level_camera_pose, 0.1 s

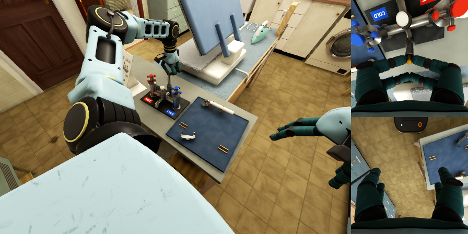R 301 301 119, 0 100 0, -59 0 81, 112, tips 19 -66 131, 19 66 131, -19 66 131, -19 -66 131. L -23 467 637, 2 100 -2, -63 3 78, 6, tips 19 11 110, 19 -12 110, -19 -5 107, -19 6 107. Base. Head 54 53. Camera 633, 0 81 59, 100 0 0
R575575280500600500441500581112t500500500i500500500m500500500r500500500 L494617409502600498437503578006t500500500i500500500m500500500r500500500 B500500500 E500500

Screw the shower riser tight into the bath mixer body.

L495617407501600497494503600000t500492495i500512492m500508495r500493495
